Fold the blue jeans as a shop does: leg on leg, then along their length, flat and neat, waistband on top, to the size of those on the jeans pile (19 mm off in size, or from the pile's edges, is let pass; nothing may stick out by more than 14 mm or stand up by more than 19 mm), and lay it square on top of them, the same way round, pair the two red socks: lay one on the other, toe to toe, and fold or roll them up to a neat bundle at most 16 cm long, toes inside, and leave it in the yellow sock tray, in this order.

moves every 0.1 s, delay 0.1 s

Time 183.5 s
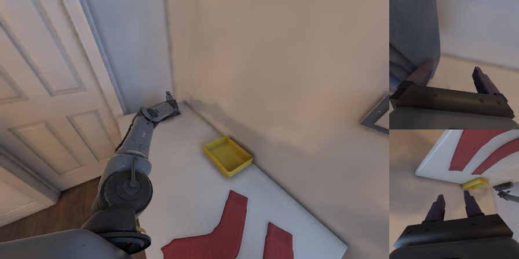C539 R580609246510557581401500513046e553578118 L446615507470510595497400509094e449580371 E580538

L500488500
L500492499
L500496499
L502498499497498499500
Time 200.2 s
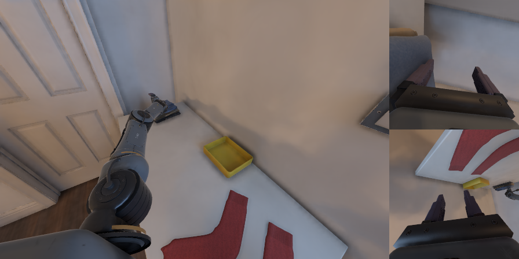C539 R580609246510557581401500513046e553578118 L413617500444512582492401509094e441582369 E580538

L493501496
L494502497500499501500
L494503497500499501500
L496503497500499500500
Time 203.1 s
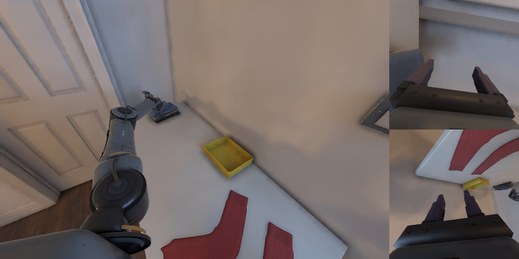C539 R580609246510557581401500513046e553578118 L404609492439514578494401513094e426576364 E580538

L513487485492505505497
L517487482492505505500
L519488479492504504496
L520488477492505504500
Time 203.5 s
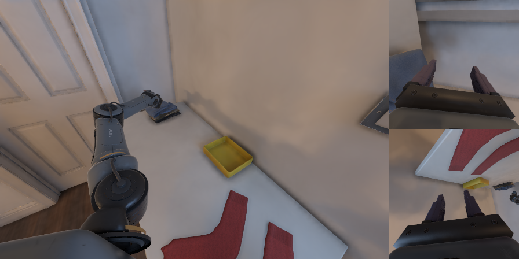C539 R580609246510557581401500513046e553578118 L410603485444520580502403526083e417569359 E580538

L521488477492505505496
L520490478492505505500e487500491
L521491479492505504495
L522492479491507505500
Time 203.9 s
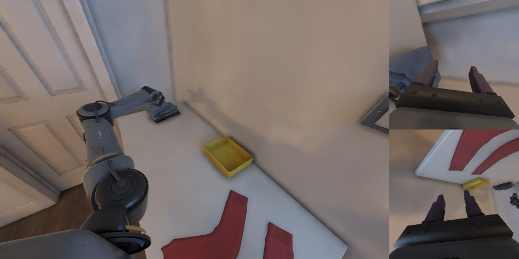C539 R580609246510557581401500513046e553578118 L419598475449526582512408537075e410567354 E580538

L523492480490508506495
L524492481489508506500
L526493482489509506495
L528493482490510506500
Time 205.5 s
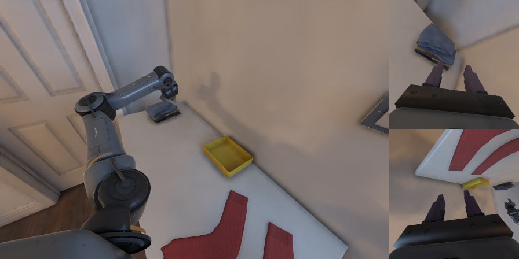C539 R580609246510557581401500513046e553578118 L455588453472549583552435556050e414558355 E580538

L498507527509497491515
L499508527510497490500
L499508526510497490506
L499508526509498491500
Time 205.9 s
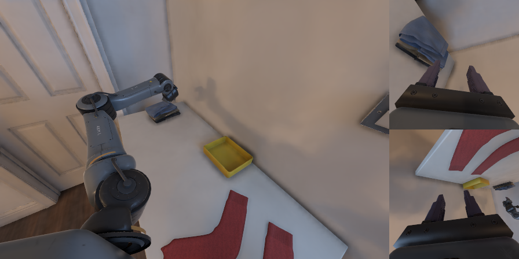C539 R580609246510557581401500513046e553578118 L454592465473540587540422548065e415559356 E580538

L499509526509498491505
L499509525510498490500
L499509524510499490505
L499510524509499490500
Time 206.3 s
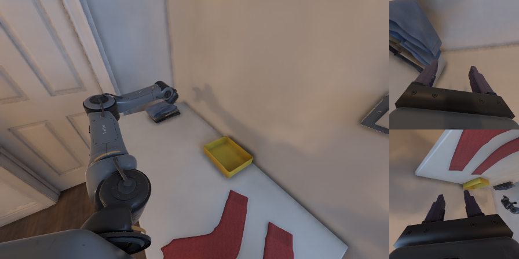C539 R580609246510557581401500513046e553578118 L454595477475532592526411538075e417561358 E580538

L498510524509499490504
L499509525508500492500
L499510526506501494503
L499511526506501494500
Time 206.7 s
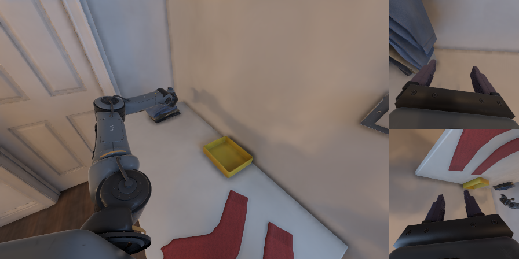C539 R580609246510557581401500513046e553578118 L453600488478523595513404526084e422563361 E580538

L499511526506500494504
L499512525505500494500
L499512523505501494503
L499511518505501495500
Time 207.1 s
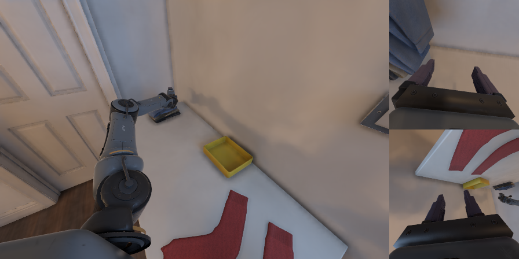C539 R580609246510557581401500513046e553578118 L453605499480517596504402518091e432569366 E580538

L500511513505500495500
L500512508503500496500
L500512505
L500511503
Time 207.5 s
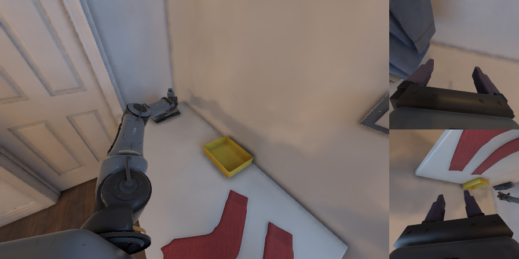C539 R580609246510557581401500513046e553578118 L453610506482512598497401512094e440575369 E580538

L501511502
L500509501
L500509500
L499508499
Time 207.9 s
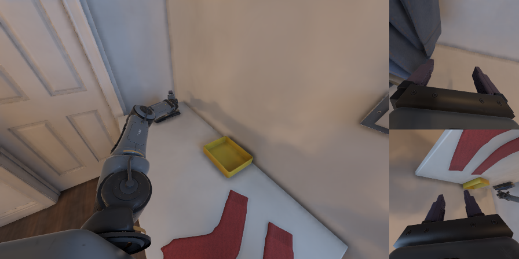C539 R580609246510557581401500513046e553578118 L453614507482512598497401512094e444577370 E580538

L500508500
L501507500
L501506500
L499504500
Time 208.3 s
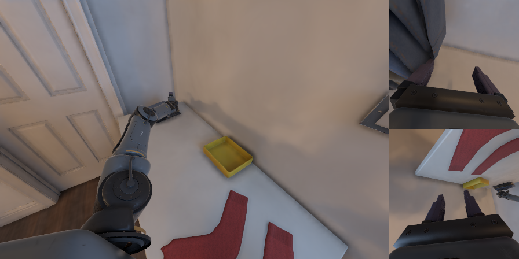C539 R580609246510557581401500513046e553578118 L453618507482512598497401512094e446579370 E580538

L500503500
L500502500
hold
hold
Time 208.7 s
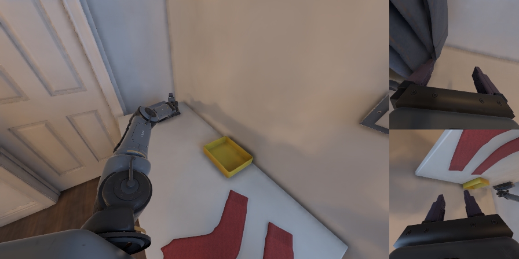C539 R580609246510557581401500513046e553578118 L452619507482512598497401512093e447579370 E580538

hold
L501500500
L502500501
hold
L502501501
L502501502
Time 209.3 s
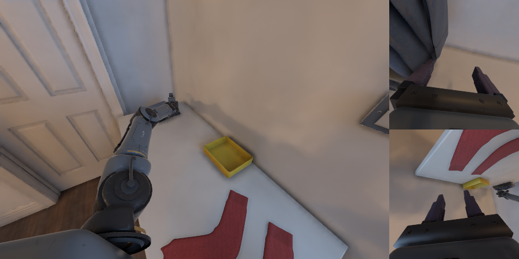C539 R580609246510557581401500513046e553578118 L453619507482512598497401512093e447580370 E580538

L503500502
L504500502
L504500503
L504500503
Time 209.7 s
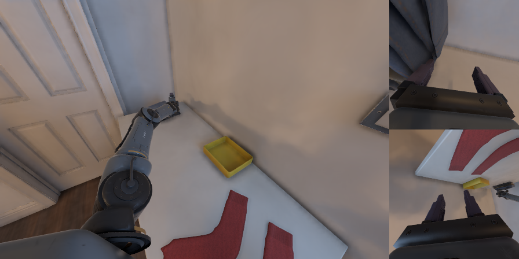C539 R580609246510557581401500513046e553578118 L454619508482512598497401512093e449581371 E580538

L504501503
L503500503
L504500503
L503500502
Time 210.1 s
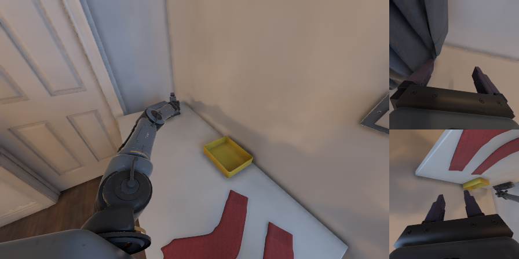C539 R580609246510557581401500513046e553578118 L455619509482512598497401512093e453583371 E580538

hold
hold
L500494500
L500487500
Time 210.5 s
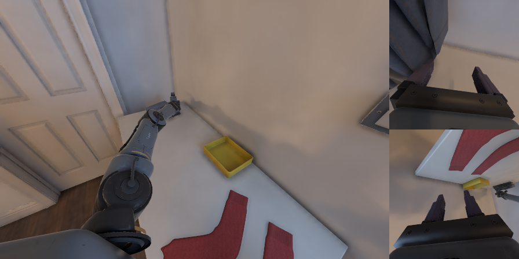C539 R580609246510557581401500513046e553578118 L456619510482512598497401512093e454584371 E580538

L500485500
L499487500
L499489500
L498491500
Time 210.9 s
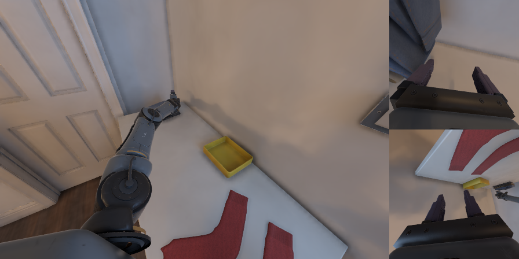C539 R580609246510557581401500513046e553578118 L456614510482512598497401512094e450580371 E580538

L495493499500498500500
L490494497500496500500
L484495495500496500500
L479497494500496500500
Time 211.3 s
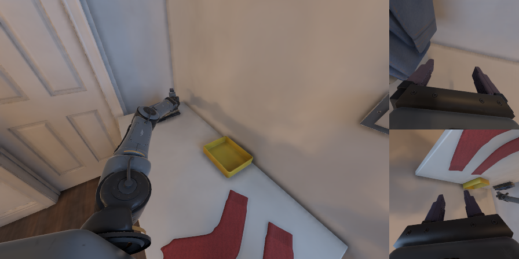C539 R580609246510557581401500513046e553578118 L454610509479512597496401512094e447579370 E580538

L475497494500496500500
L475497494500496500500
L477498494500495500500
L481500496500495500500
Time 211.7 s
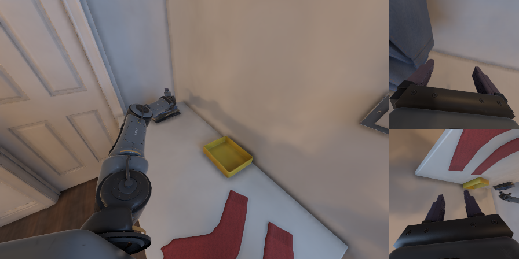C539 R580609246510557581401500513046e553578118 L443609506473512595496401512094e441575369 E580538

L485502498500496500500
L488505499500496500500
L491507500500496500500
L494508500500497500500
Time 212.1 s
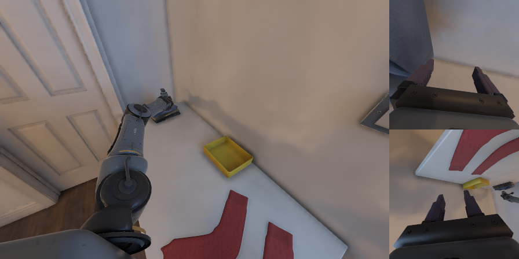C539 R580609246510557581401500513046e553578118 L436610505466512593495401511094e440575369 E580538

L497508500
L499508500
L500507500
L500507500
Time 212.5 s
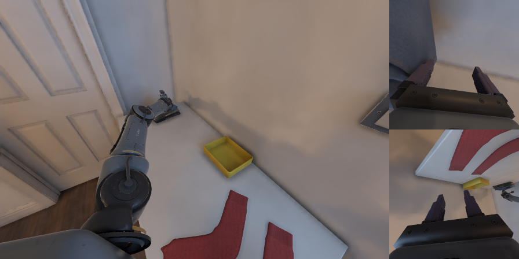C539 R580609246510557581401500513046e553578118 L434613505464512593495401511094e443577370 E580538

L500507500
L500506500
L500505500
hold
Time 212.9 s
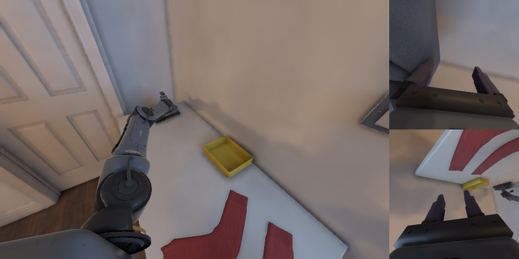C539 R580609246510557581401500513046e553578118 L434616505464512593495401511093e445578370 E580538

L501502500
hold
hold
L501501500
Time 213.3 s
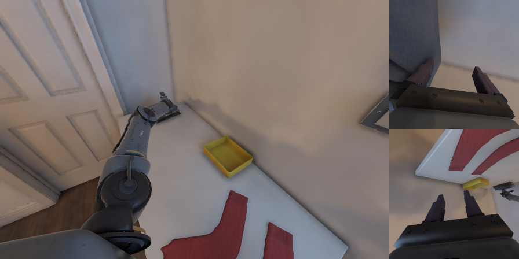C539 R580609246510557581401500513046e553578118 L434617505464512592495401511093e446579370 E580538

L502501501
L503500502
L504500502
L504500503
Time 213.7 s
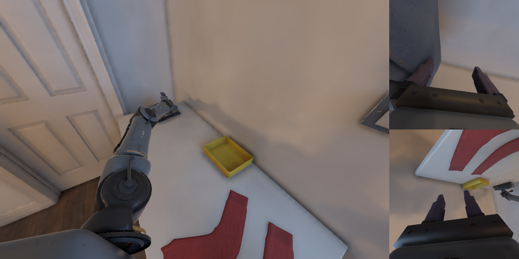C539 R580609246510557581401500513046e553578118 L435617506464512592495401511093e447580370 E580538

L504501503
L504500502
L504500502
L503500502
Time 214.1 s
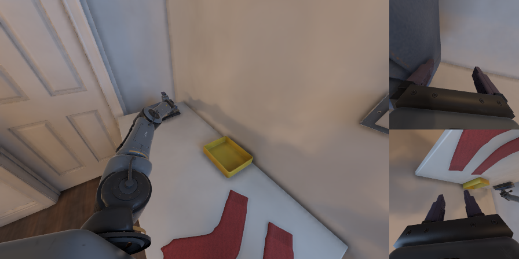C539 R580609246510557581401500513046e553578118 L437617507464512592495401511093e450581371 E580538

L502500502
hold
hold
hold
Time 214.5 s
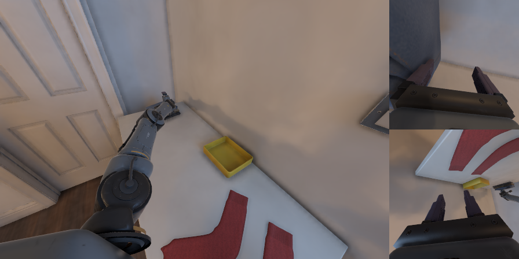C539 R580609246510557581401500513046e553578118 L437617508464512592495401511093e453583371 E580538

L500498500
L500495500
L500491499
L501487499
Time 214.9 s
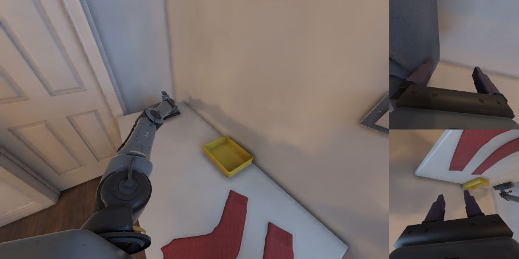C539 R580609246510557581401500513046e553578118 L437615507464512592495401511094e452582371 E580538

L500483499
L500482499
L500488499
hold
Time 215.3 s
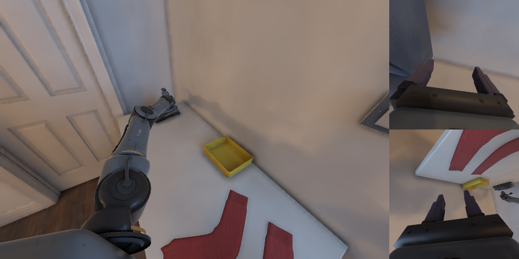C539 R580609246510557581401500513046e553578118 L438608507464512592495401511094e445578370 E580538

hold
L500500500
L500499499500500501497
L501495491497500503500
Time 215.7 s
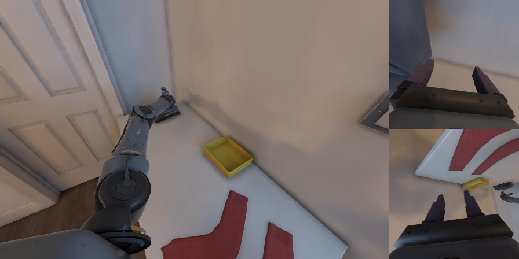C539 R580609246510557581401500513046e553578118 L438608507464512592495401511094e445577370 E580538

L503490483494500505500
L504487480493501506500
L506488479493502507492
L507488478492501507500
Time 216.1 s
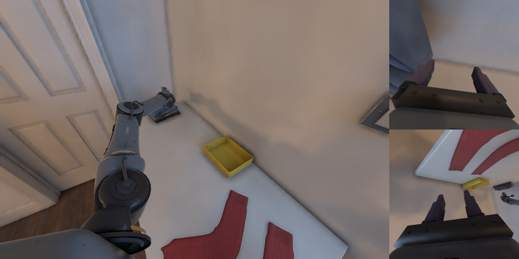C539 R580609246510557581401500513046e553578118 L439604499464517592503402520084e434572367 E580538

L507488478492501506496
L507489478493502506500
L507490477493502507496
L507490477492502507500
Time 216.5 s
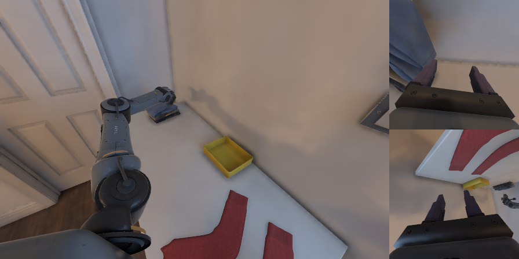C539 R580609246510557581401500513046e553578118 L443599489464524590513406530075e425566363 E580538

L508491477492502506495
L508492476492503506500
L509492476491504507495e489501494
L509492475490504508500e492502495
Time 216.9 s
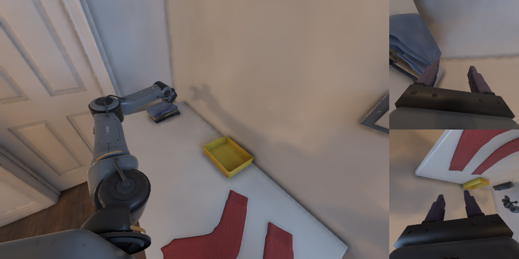C539 R580609246510557581401500513046e553578118 L446594478465531588525412541065e419563359 E580538

L510492475490505508495
L510492475491505508500
L510493474491505507495
L511494474490506507500
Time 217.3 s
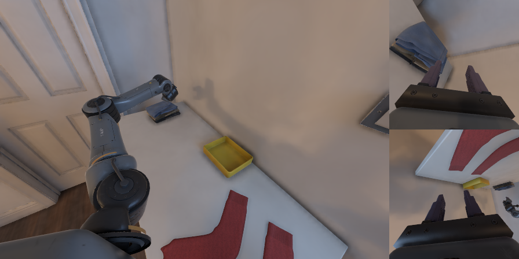C539 R580609246510557581401500513046e553578118 L451591467468539586538422550055e416563357 E580538

L511494474490506507495
L511494473491506507500e501491499
L511495474491506507500e502482497
L507498484e503485498
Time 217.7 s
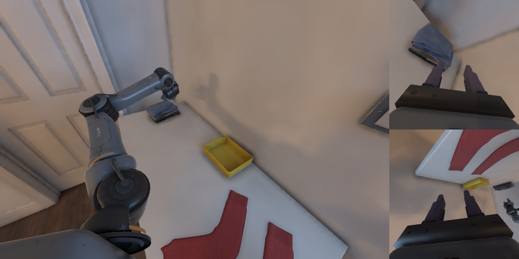C539 R580609246510557581401500513046e553578118 L456588455471548583552435555050e415561356 E580538

hold
L500500500499500500500
L500500500
hold
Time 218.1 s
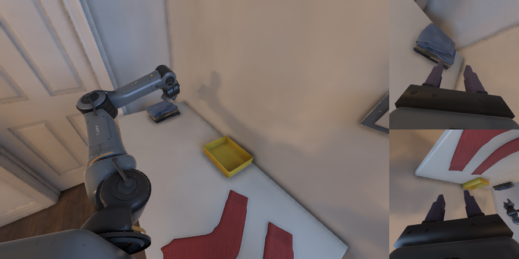C539 R580609246510557581401500513046e553578118 L457587453472550582554438557050e416557356 E580538

hold
L500501500
Re500498500 Le500496500
R500501500e500496499 Le499493500
Re499496499 Le499493500
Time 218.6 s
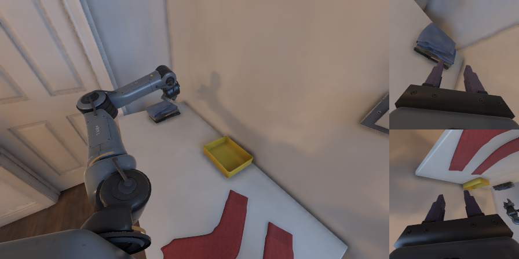C539 R580609246510557581401500513046e553578118 L457588453472550582554438557050e416557356 E580538

Re499496499 Le499492500
Re499495499 Le499491500
Re499494499 Le499489500
Re499494499 L500501500e499488500
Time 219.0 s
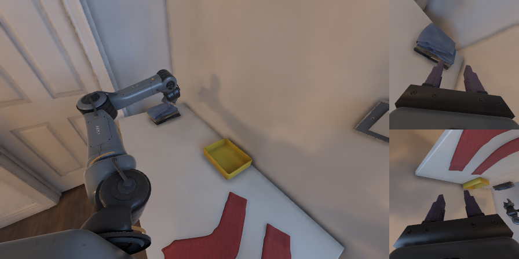C539 R580614246510557581401500513046e553581118 L457593453472550582554438557050e415558356 E580538

Re499492499 Le499487500
Re499492499 Le500486500
Re499492500 Le500486500
Re499492500 Le500486501
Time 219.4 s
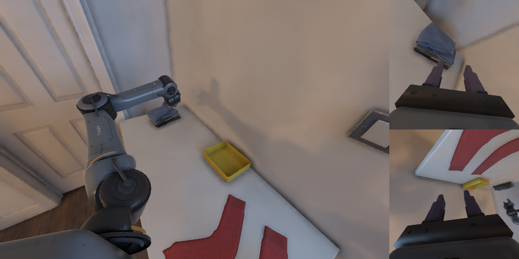C539 R580620246510557581401500513046e552584117 L457599453472550582554438557050e415558356 E580538

Re499491500 Le500484501
R500501500e499491500 Le500483501
Re499490500 Le501483501
Re499491500 Le501485501
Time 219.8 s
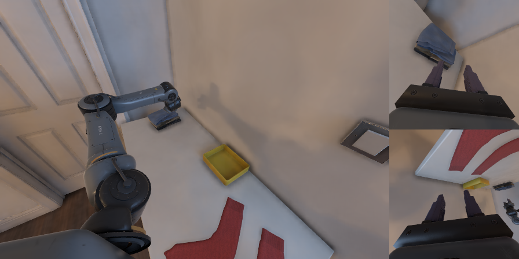C539 R580628246510557581401500513046e552588117 L457607453472550582554438557050e415559356 E580538

Re499492500 Le501486502
Re498491501 Le502485502
Re498490501 Le502483502
Re498489501 Le503482503
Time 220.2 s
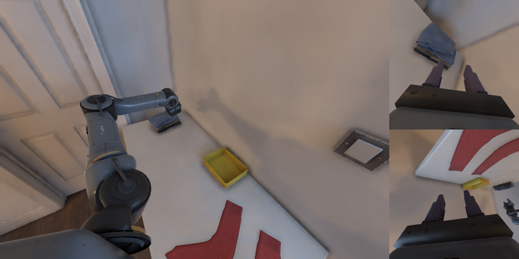C539 R580636246510557581401500513046e551591118 L457615453472550582554438557050e416560356 E580538

Re498489501 Le504481503
Re498489501 Le504482503
Re499489502 L500500500e504483503
Re499490502 Le504484503
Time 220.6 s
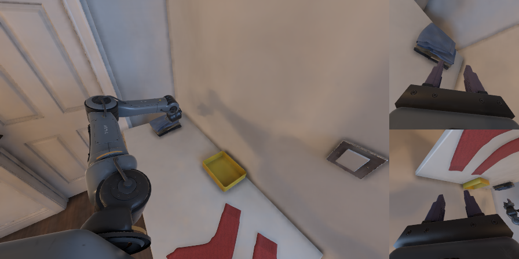C539 R580646246510557581401500513046e551596118 L457625453472550582554438557050e417561358 E580538

Re498491502 Le504485503
Re498490502 Le505483504
Re498488502 Le506482504
Re498488502 Le506482504
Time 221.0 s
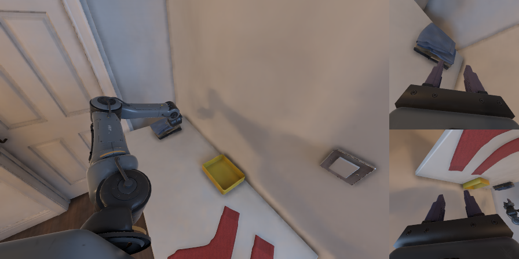C539 R580654246510557581401500513046e550600119 L457633453472550582554438557050e419563359 E580538

Re498488503 Le507483504
Re499488503 Le507483505
Re499489503 Le508484505
R500499500e498490503 L500499500e507486504
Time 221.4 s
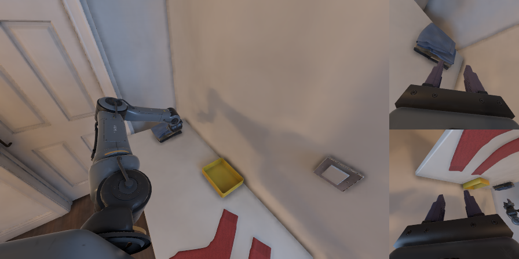C539 R580664246510557581401500513046e550604120 L457643453472550582554438557050e422564361 E580538

Re498491502 Le506488503
Re499493502 Le505490503
Re499494502 Le505492503
Re499494502 Le504493502
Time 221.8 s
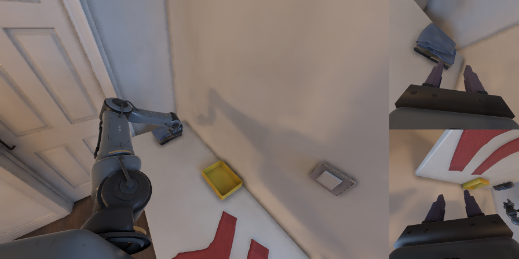C539 R580671246510557581401500513046e549607122 L457650453472550582554438557050e425566363 E580538

Re499495502 Le504494502
R500499500
Re500497501 Le502496501
L500499499
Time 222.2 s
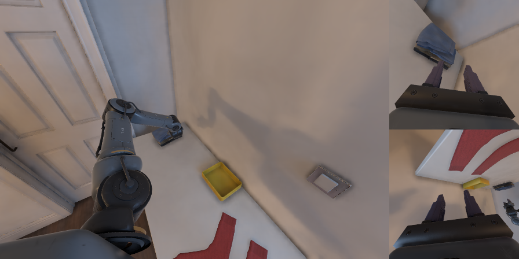C539 R580675246510557581401500513046e549609122 L457653453472550582554438557050e427567364 E580538

hold
hold
hold
hold
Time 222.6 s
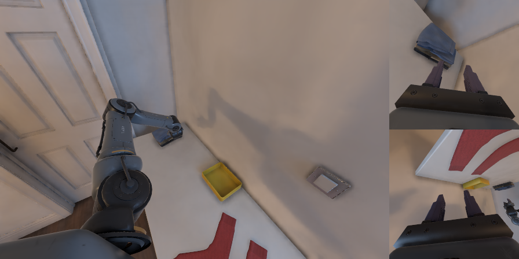C539 R580675246510557581401500513046e549609123 L457654452472550582554438557050e427567364 E580538

R500499501500497499500 L506500484495503500500
R501500501500494498500 L511501467489507499500
R501500501499493498500 L513501461487508499500
R500500502499494498500 L513501461488508499500
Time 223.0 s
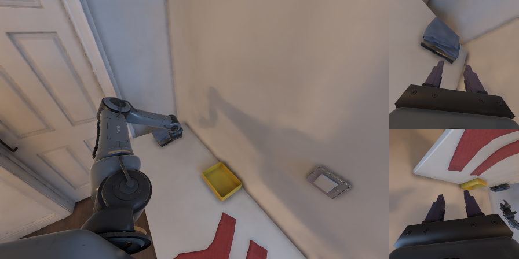C539 R580675246507557582400502507046e549609123 L460654443478559578557444559050e423565362 E580538

R500499503499494498500 L513501462488508498500
R500500502499493498500 L511502462487508498497
R501500502500493497500 L512503463487508499500e487495491
R501500502500494497500 L512503462487509499500e488497492
